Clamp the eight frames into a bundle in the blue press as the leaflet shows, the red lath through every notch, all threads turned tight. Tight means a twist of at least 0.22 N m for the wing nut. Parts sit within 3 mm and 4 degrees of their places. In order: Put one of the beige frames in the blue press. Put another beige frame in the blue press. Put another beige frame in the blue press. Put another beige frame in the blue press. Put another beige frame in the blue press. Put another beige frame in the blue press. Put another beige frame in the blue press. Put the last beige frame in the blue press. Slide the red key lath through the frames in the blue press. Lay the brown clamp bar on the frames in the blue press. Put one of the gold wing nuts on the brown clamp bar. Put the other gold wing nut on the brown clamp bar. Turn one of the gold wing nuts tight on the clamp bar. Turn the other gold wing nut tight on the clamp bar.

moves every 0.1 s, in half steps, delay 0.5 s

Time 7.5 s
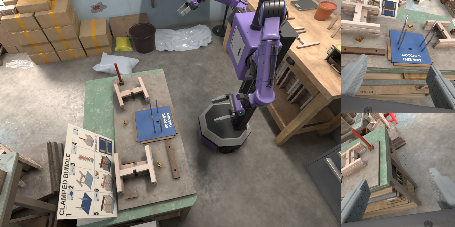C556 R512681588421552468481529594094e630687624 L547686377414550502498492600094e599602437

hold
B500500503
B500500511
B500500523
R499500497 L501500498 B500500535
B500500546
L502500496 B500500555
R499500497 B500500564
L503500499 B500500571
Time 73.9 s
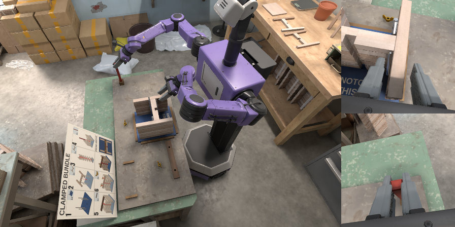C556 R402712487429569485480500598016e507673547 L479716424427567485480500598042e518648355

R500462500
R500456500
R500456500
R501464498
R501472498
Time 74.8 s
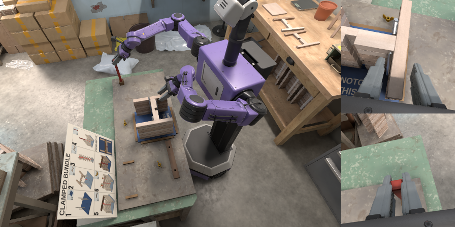C556 R403704487429569485480500598016e507673547 L479716424427567485480500598042e518648355

R513482481 L511488499
R529464460 L515474492500504500500
R540450443 L518464480500512500500
R554438421 L512450456498524499500
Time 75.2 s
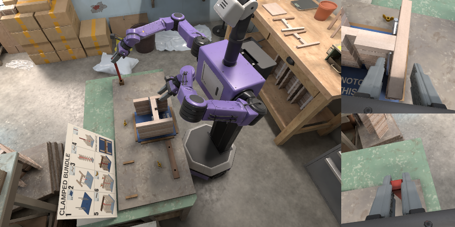C556 R403701487429569485480500598016e507672546 L479716424427567485480500598042e518648355

R560432407 L506446431499536498514
R566432395 L499448402499550496500
R565436389 L498458385499560496500
R566440387e433476451 L501472374497566495500
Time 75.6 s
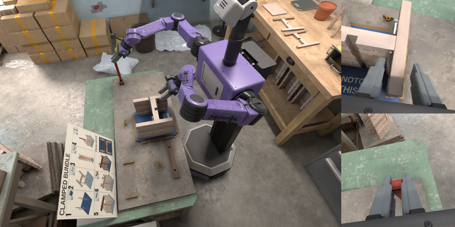C556 R405698484429569485480500598016e507672546 L480714424427567485480500598042e519647354

R566446385e429470441 L508488372497568495500
R568454388 L514506371497570495500
R568458388 L518520372497570495500
R572462387 L522532371497568497500
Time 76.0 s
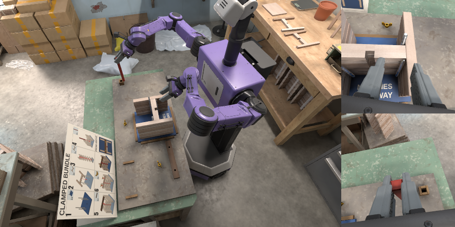C556 R415687469429569485480500598016e501669543 L481705414427568500500501600042e527645333

R574466387 L526544374499564498500
R578472388 L531560378499560496500
R581476391 L534570383497558495500
R588480395501498498500 L535578387497556495500
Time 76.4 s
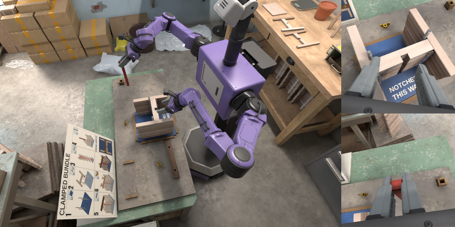C556 R427677449429569485480500598016e489664534 L483703392435571528541502591056e557657302

R595486401 L536582392497552497500
R601492411e485454394 L534588397499546498500
R602498422 L532590403497542497500
R588506441 L526586418497534497500
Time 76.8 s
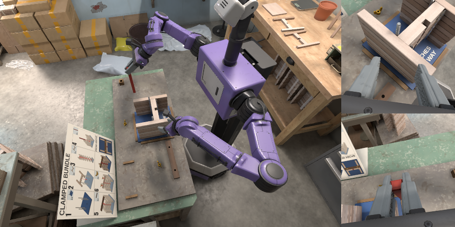C556 R441670429429569486480500598016e479654518 L488710369452573550573502568056e583667295

R569510459 L519572437496524499500
R544512477 L512554462498514499500
R523510490 L505532481498508499500
R507506498 L502516492
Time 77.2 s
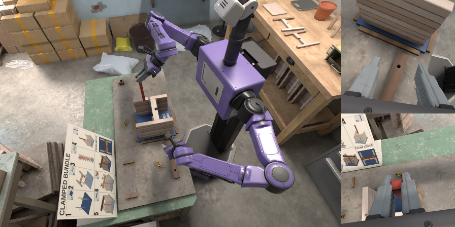C556 R457668411430569485480500598016e474644499 L494724349472574561591500542056e590671294

hold
hold
R500500500 L500500500
hold
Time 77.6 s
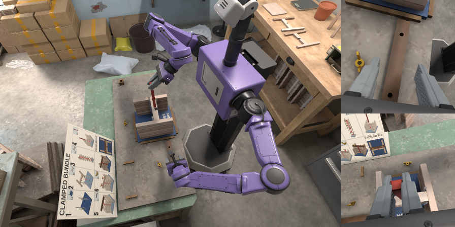C556 R471669402430570485479500598016e475639486 L498738336483575564597499526056e588674294

hold
R501502502 L499504502
R501504502499500502500 L498510501
R503508503 L498520501501500502500
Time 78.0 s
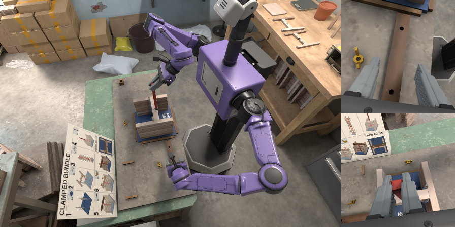C556 R472670401430570485479500598016e475639485 L499740335485575564597499524056e587674294

R503510503 L498530499
R504514501 L498538499501502502500
R502518501 L498540499
R502524501 L498534499e491518502
R499530502 L500528500e496516501
R500540500 L502518501e502510501
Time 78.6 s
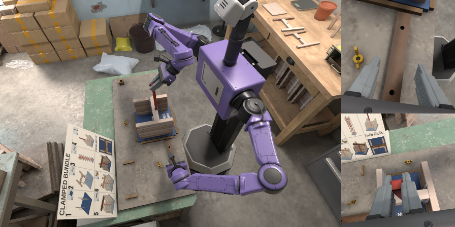C556 R472670402429569485479500598016e474640485 L498742335484575564597500524056e586674294

R500550500 L500510500e500502500
R500558500
R499562502 L500502500500500500460
R499562502 L500500500500500500460
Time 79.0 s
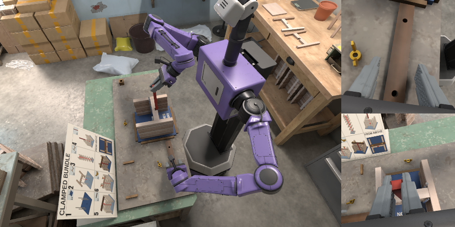C556 R473674402429569485479500598016e474641485 L498749335484574565597500523056e584676294

R500562500 L502500501500500500460
R500560500 L500500500500500500490
R500560500 L500500500500500500490
R500560500 L500500500500500500490
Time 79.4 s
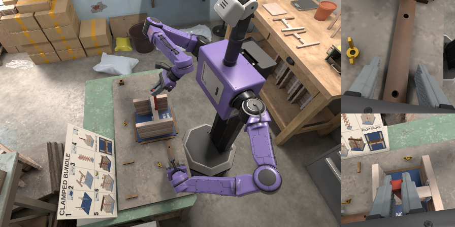C556 R473682402429569485479500598016e472645484 L498751335484574565597501523056e584678294

R498556499 L500498500
R498548499 L499492502
R498540501 L499480502
R499530502 L500462500
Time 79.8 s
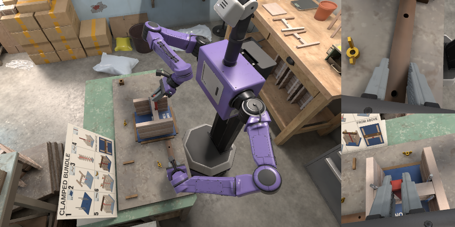C556 R473693402429569485479500598016e470650483 L498751335484574565597500523031e584678294

R499524502499500502500 L500450500
R500518500 L500452500
R500518500500500500500 L502464501
R500516500 L500480500
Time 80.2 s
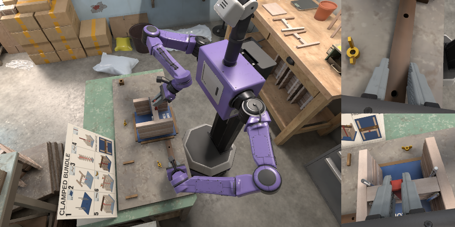C556 R472703402429569485479500598016e469655481 L498751335484575565597500523031e584678294

R500516500
R500512500
R500508500
hold
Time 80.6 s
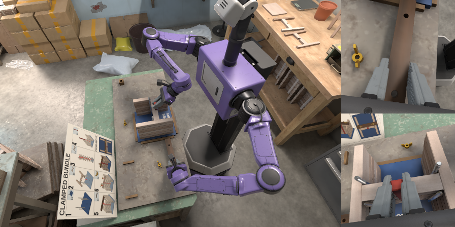C556 R472708402429569485479501598016e468657481 L498744335484575565597501523031e586676294

R500502500500500500524
hold
hold
hold
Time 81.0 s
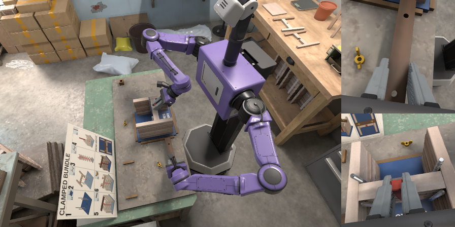C556 R472711402429569485479501598016e468659480 L498741335484575565597500523031e587675294

hold
hold
R506494502
R512488503 L500498500
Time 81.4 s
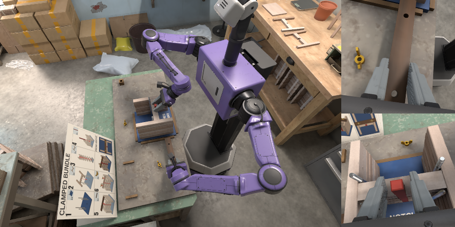C556 R472712402429569485479501598040e468659480 L498741335484574565597500523031e587675294

R520474503502496499500 L499488498
R525460500505490495500 L495472495
R521448493510480492500 L491442495
R508448488516468488500 L485418500
R483460479523456483500 L481394516502502501500
R459480474528446481500 L477382531
R437506473529440477500 L473380553501502498500
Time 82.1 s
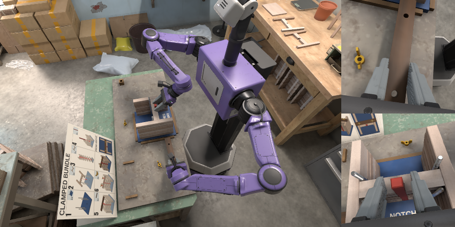C556 R474710402429569484479500598040e468658480 L498741335484574565597500523031e587675294

R422528475529438477500e496548532 L471388571
R408548479531438477500 L467402591
R401562484530438479500 L464416602502502501500
R397576489531438477500 L461432614
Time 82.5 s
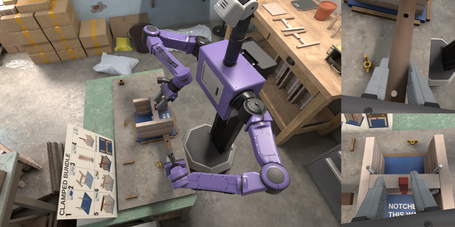C556 R476701400437575480462493592040e468655484 L496728335484574565597501523031e587672294

R396584495531440477500 L456446619
R396592501531440477500 L450466623
R396596509529440479500 L446480624
R400600518529440479500 L442498621502500501500
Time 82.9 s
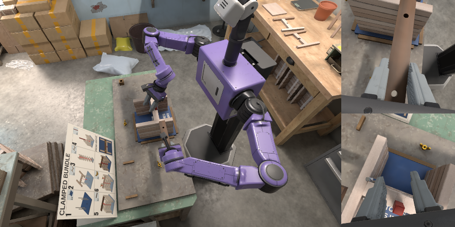C556 R463704395457587475430485570040e468662490 L490708346485575565597500522031e581667295

R408600527528442481500 L444510615
R425590532525450484500 L449522596502500501500
R444578530520460487500 L460526572
R467556524515474492500 L476524543
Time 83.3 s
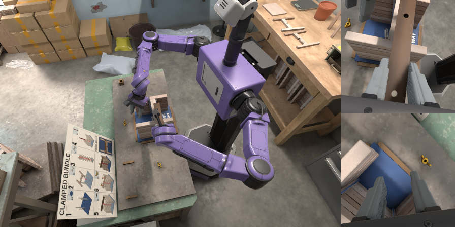C556 R445718393479596481408486536040e467667487 L483697367486575565598500521031e567662298

R482536514 L488516522
R495516505504494501500 L497510505
R499506502
hold
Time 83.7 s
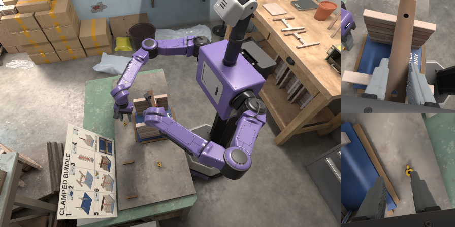C556 R428736397496600493400496499040e466672476 L472698388487574565598499521031e550659305

hold
hold
R500506500 L500502500
R500514500
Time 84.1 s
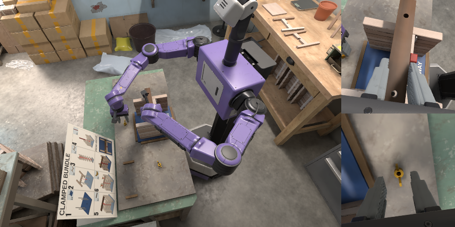C556 R423744400500600500401500487040e467675470 L469701394486574566598499521031e545660308

R499528502 L500506500
R498538501500502500500 L500508500499500502500
R498542501 L502512501
R500540500 L502512501
R500528500 L502512499
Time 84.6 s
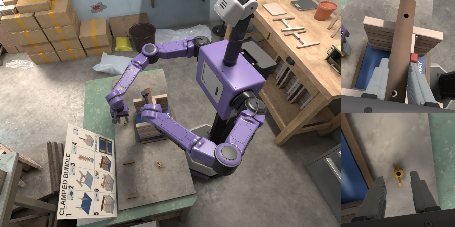C556 R423744400500600500401500487040e467675470 L469702393486574566598499521031e545660308

R502516501 L501514498
R500506500 L500516500
R500502500498500499460 L500520500
R500500500 L502522501
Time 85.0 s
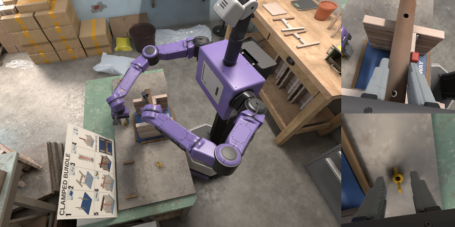C556 R423750400500600500401500487040e467678469 L469703393486574566598500521031e545661308

L502524501
L500524500
L500522500
L500516500
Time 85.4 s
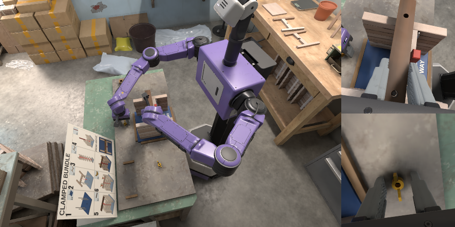C556 R423754400500600500401500487040e468680469 L469706393486574566598500521031e545662308

R500498500 L502510501
R500490500 L504506501
R500480500 L508504502
R500464500 L506504500
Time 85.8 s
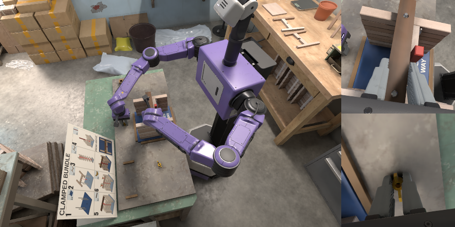C556 R423754400500600499401500488017e468680469 L469710393486574566598500521031e545664307

R500452500 L505504497
R502452501 L501506496
R502462501 L497506497
R502480501 L494504498
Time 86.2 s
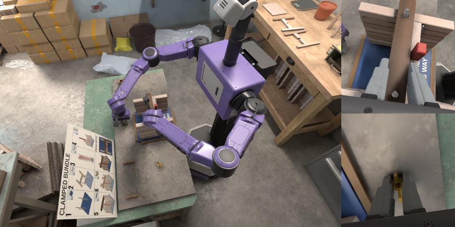C556 R423753400500600499401500488017e468680469 L469712393485574565598501521031e545665307

L492504500
L493504502
L497504503
L503504505
